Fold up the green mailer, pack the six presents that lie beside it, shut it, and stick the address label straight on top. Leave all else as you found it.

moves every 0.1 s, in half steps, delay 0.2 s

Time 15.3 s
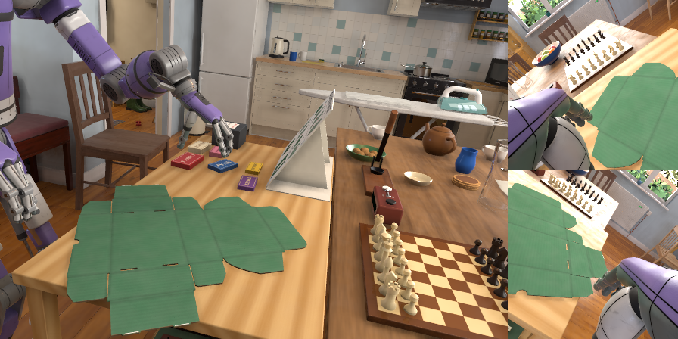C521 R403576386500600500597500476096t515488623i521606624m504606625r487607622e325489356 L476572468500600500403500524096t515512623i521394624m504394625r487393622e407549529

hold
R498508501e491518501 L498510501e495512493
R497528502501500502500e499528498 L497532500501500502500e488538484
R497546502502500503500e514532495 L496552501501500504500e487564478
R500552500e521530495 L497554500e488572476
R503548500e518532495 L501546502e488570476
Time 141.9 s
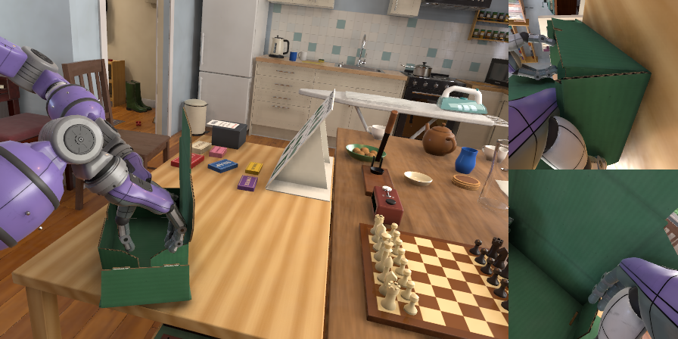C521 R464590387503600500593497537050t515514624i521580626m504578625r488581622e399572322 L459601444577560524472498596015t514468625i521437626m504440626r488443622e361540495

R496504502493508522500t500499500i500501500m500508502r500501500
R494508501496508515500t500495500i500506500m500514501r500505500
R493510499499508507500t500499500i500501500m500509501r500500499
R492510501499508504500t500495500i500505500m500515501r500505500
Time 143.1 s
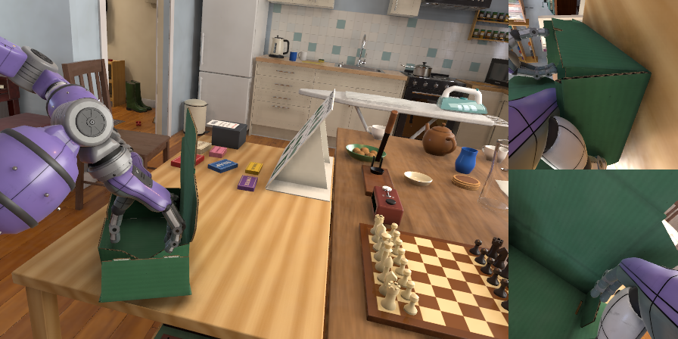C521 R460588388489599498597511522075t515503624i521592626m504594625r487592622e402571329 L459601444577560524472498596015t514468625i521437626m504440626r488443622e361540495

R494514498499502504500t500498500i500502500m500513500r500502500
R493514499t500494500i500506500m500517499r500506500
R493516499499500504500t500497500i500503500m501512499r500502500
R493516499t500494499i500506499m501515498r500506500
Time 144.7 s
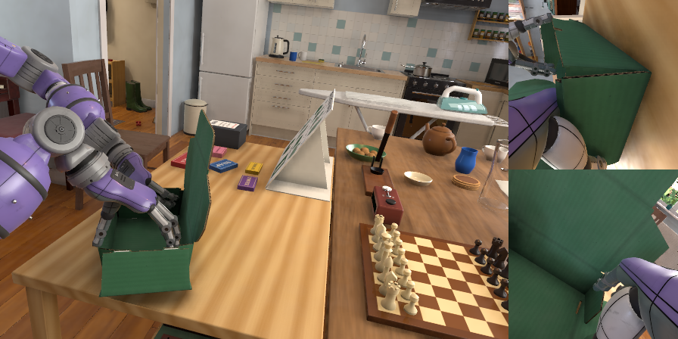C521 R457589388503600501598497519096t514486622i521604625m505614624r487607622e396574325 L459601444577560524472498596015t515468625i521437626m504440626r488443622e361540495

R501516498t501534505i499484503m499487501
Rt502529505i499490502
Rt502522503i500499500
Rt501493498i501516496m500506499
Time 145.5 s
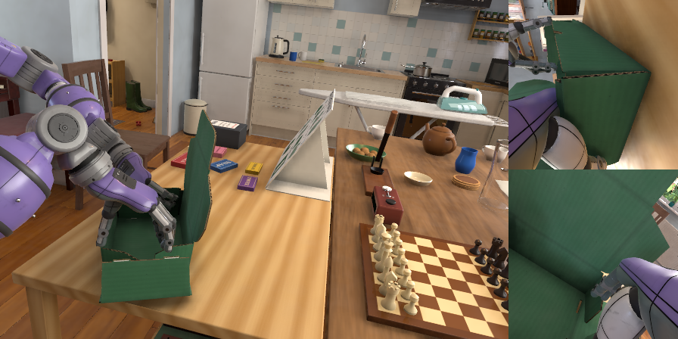C521 R457589388501600501598499519093t514488623i521596627m503597625r487604622e396574325 L459601444577560524472498596015t515468625i521437626m504440626r488443622e361540495

Rt501503501m501510500
R502514501m501511500
Rt501504501m502512500
Rt501505502m502513500
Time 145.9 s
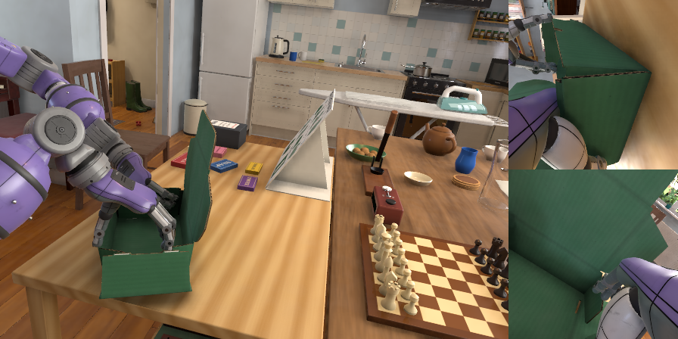C521 R457590387502600501598498518096t515486622i521601626m503597625r487604622e396574325 L459600444577560524472498596015t515468625i521437626m504440626r488443622e361540495

Rt501506502m501504500
Rt502508502m499496500
Rt502511503m499494500
R500506500t502511503
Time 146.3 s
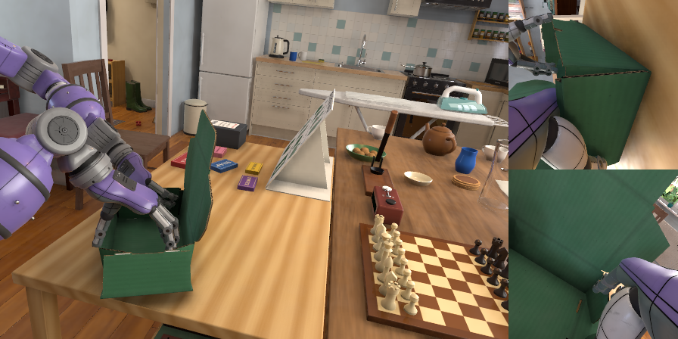C521 R458590388501600500598499519096t514485622i521601626m505609625r487604622e396574325 L459601444577560524472498596015t515469625i521437626m504440626r488443622e361540495

R500486500t502511502
R503468500500494497500t501513503i500499500m500496500r500497500
R509464502500474497500t500512501i500493500m500491500r500491500
R512472502500456497500t499512500i500492499m500488500r500489500
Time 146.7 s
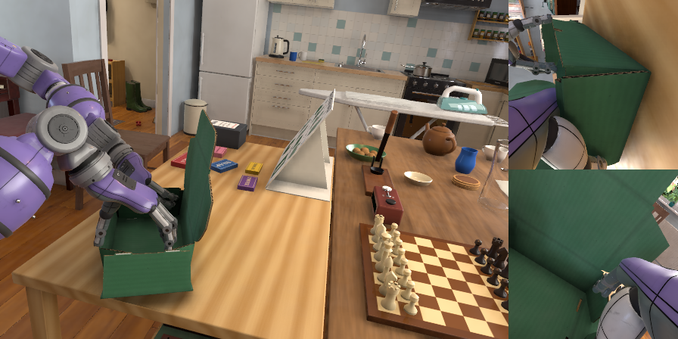C521 R457589388500600500598500519095t516492624i521601626m504604625r487604622e397574326 L459601444577560524472498596015t515469625i521437626m504440626r488443622e361540495

R514484501498448493500t499509499i500494498m500488500r500489500
R514494501496446492500t499510499i500492499m500488500r500489500
R514498501495448491500t500513500i500488500m500488500r500488500
R516500500495446491500t500513500i500487500m500488500r500488500
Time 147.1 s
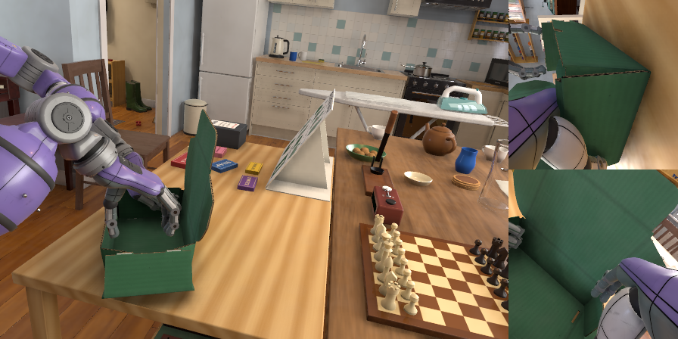C521 R460583388503600500589497545069t515507624i521592625m504591625r487592622e401570321 L460601444577560524472498596015t515469625i521437626m504440626r488443622e361540495

R516502500495446491500t500510500i500488500m500488500r500488500
R517504501496448489500t500508500i500488500m500488500r500488500
R517504501495450491500t500506500i500489500m500495500r500495500
R517502501495448491500t500502500i500495500m500495500r500494500
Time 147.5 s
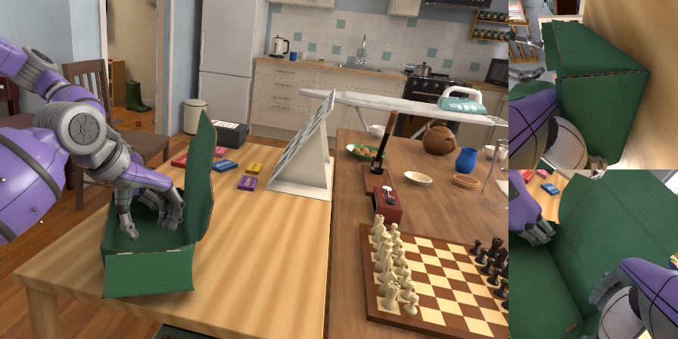C521 R463583388511599498565495576039t515521624i521577625m504575625r487576622e405565313 L460601444577560524472498596015t515469625i521437626m504440626r488443622e361540495

R516502500495448491500t500502500i500497500
R516502500495448491500t500503500
R516502500495446491500t500499500i501500500
R517504498495448491500t500503500i500498500m500499500
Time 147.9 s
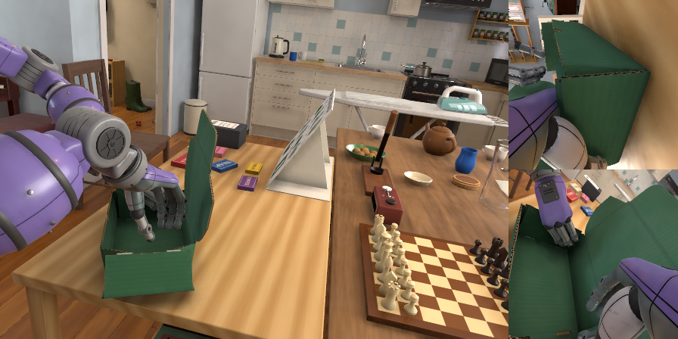C521 R467583388519598499531495595026t515526624i521567625m504567625r487567622e410559309 L460601444577560524472498596015t515469625i521437626m504440626r488443622e361540495

R518504499495448491500t500501500i500499500
R516510500495454491500t500501500
R507530501497472495500t500499500
R503548500t500502500i500497500m500497500r500497500
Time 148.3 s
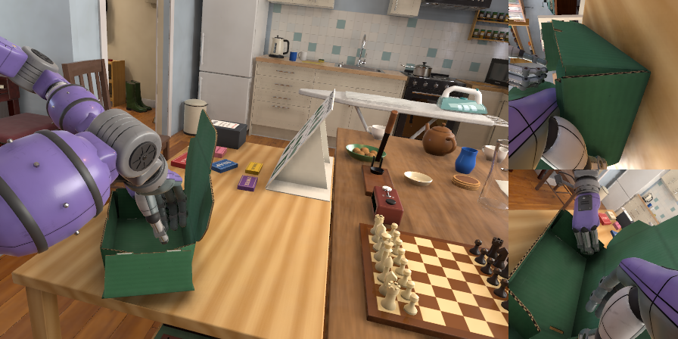C521 R471584388525597504493498600022t515529624i521566625m504566625r487566622e416554310 L460601444577560524472498596015t515469625i521437626m504440626r488443622e361540495

R500548500t500504499i500498499m500499499
R500536500t500501500i500499500m500499500r500497500
Rt500499500i500496500m500496500r500495500
Ri500497501r500494500
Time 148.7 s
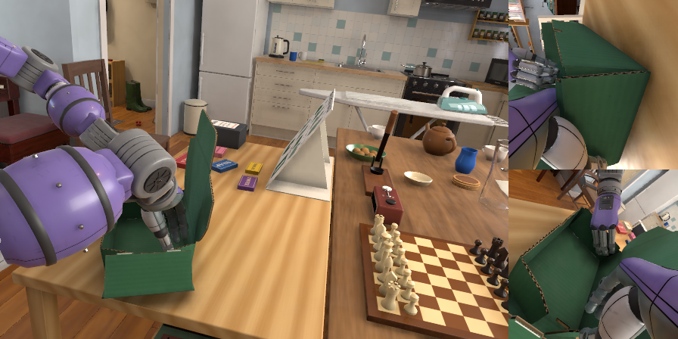C521 R472591388527596506481500598018t515530624i521563625m504564625r487564622e416555312 L460601444577560524472498596015t515469625i521437626m504440626r488443622e361540495

R500500500i500496500m500495500r500494500
Ri500495500m500495500r500494500
Ri500494500m500495500r500494500
Ri500495500m500495500r500499499
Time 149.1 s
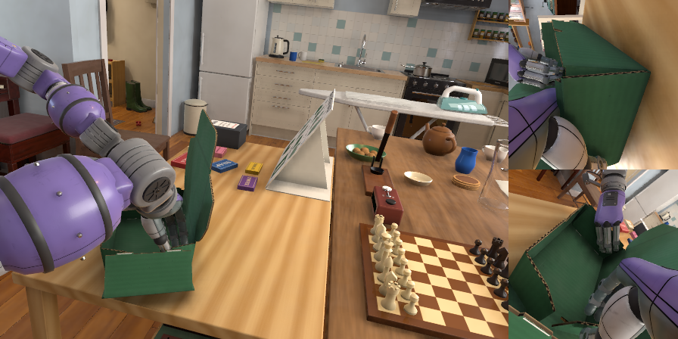C521 R472594389527596506481500598015t515529624i521560626m504560625r487558622e415556312 L460601444577560524472498596015t515469625i521437626m504440626r488443622e361540495

Ri500494500m500495500
Rt500502500m500498500r500498499
Rt501509498i500496498m500500499
Rt502518495i499492496m500497498r501497499
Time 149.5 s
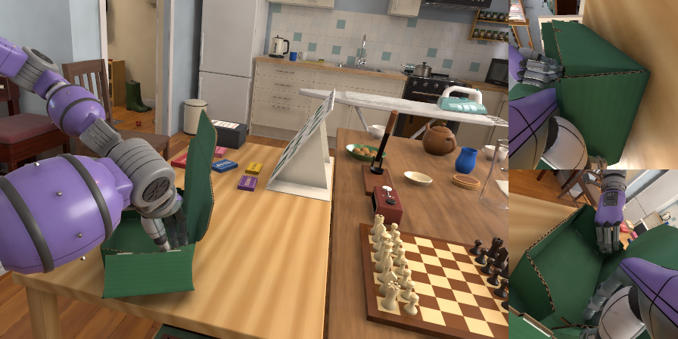C521 R472594389527596506481500598010t515528624i521554626m504553625r487557622e415556312 L460601444577560524472498596015t515469625i521437626m504440626r488443622e361540495

Rt502521493i499491495m500495497r501495498
R498502499501500498500t501516495r501494498
R494506501502500491500m500494497
R489510501502500484500t502515495i500492497m500493497
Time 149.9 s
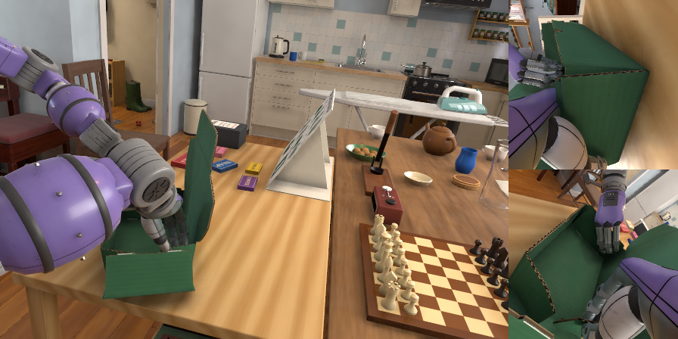C521 R472594389527596506481500598000t515536623i520548624m504553625r487557622e415556312 L460601444577560523472498596015t515468625i521437626m504440626r488443622e361540495

R486514502505500481500
R486514502505500484500t502515495i499491497
hold
hold
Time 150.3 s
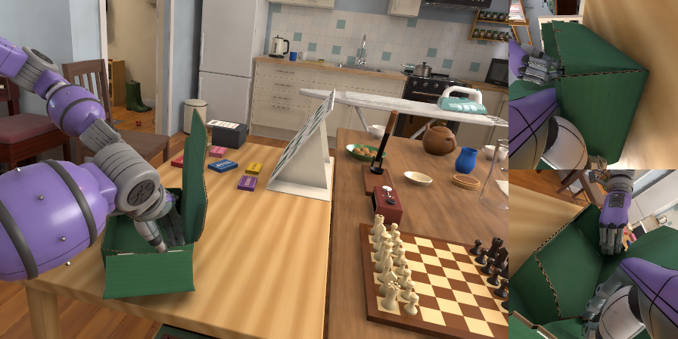C521 R470595389536593508480499598000t515536623i522548624m503552624r487555622e411558309 L460601444577560524472498596015t515468625i521437626m504440626r488443622e361540495

hold
L497504498502498501500
L492508494503496505500t501497499i500502499m500502499r500502499
L494510495t502486495i500508497m500505498r500503499
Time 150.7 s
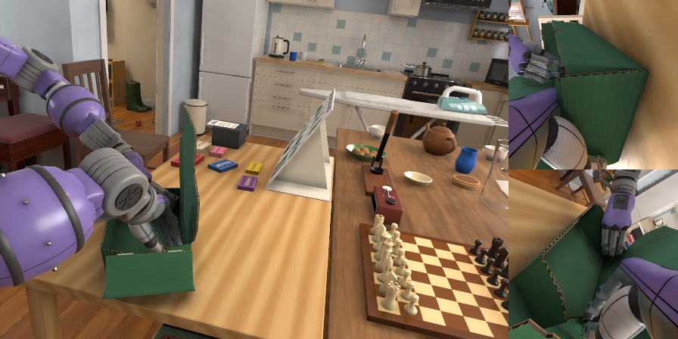C521 R469595389539591509480498598000t515536623i521548624m503551624r488554622e409559308 L460601444577560524472498596015t515468625i521437626m504440626r488443622e361540495

L496506499t503474489i500515494m500508496r500504498
Lt505466484i499517493m500510495r500505498
L496504499i499512495r501505498
Lm501507497r501505498
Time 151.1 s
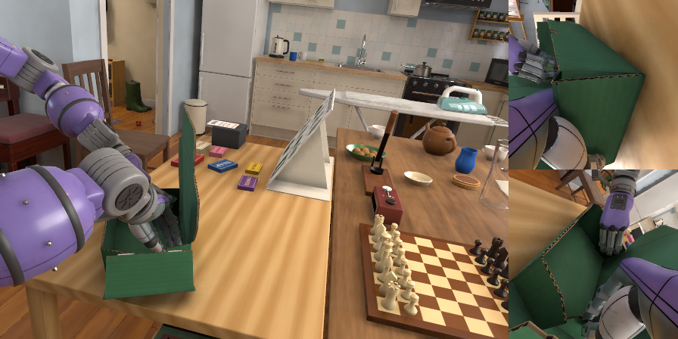C521 R469595389539591509480498598000t515536623i521548624m503551624r488554622e409559308 L458602444574561527470496595005t514464623i521444623m504444624r488445621e362540494

Lt506469485i500511496r501506498
hold
hold
Rt501516494i499491495m501495498r500499500
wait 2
Rt500508498i500495498m500497499 Lt506474488i500508496m500506497
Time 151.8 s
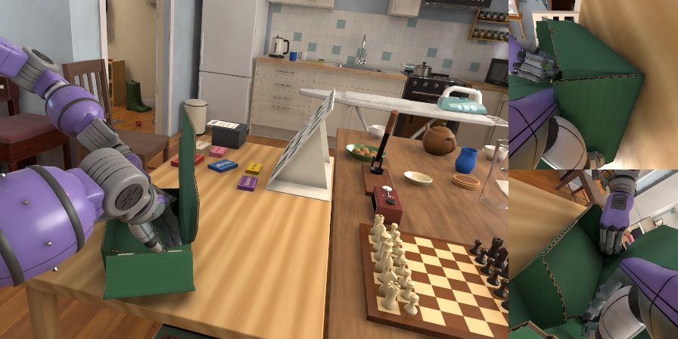C521 R469595389539591509480498598000t515536623i520548624m503551624r487554622e409559308 L458602444574561527469495595004t514463623i520445623m504444624r488445622e362540495

R501502498t500499500i500499500m499500500r500500499 Lt505477491i500506498m500505498
R501500498t500499500i500501500m500501500r500501500 Lt505480492i501505498m500504498r500505498
R501494498t500498500i500501500m500502500r500502500 Lt505481493i501504499
R495472493t500498500i500502500m500502500r500502500 Lt504483494i500503499m500503499
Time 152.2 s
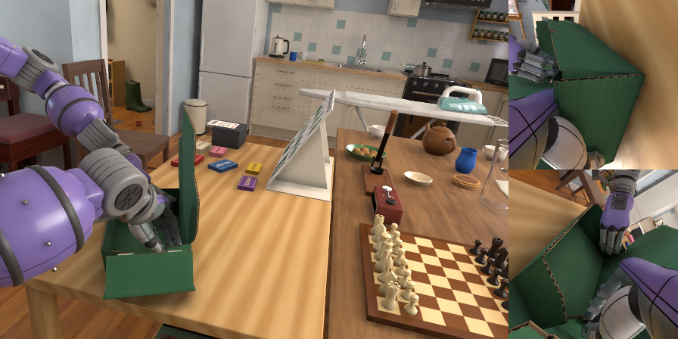C521 R469595389539591509480498598001t515534623i520549624m503552625r487554622e409559308 L458602444574561527469495595004t514464623i520444624m504444624r488445622e362540495

R486454489500502500500t500497500i500502500m500503499r500503500
R465462480503512505500t500493500i501514501m500510500r500510500 Lt504485494
R443482475507522511500t500495500i501516500m500512499r500509500 Lt503486495
R430492472508528512500t500498501i501512500m501509500r500506499 Lt503487495
